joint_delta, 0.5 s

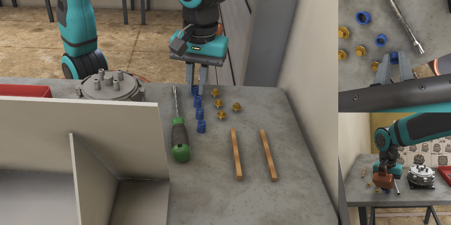R joints -40 0 115 0 65 -119, 493 361 23, 0 0 -100, -35 -94 0, 16. Camera 1064 285 391, -79 2 -61, 3 100 0

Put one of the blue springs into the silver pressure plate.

R528468426500606521484
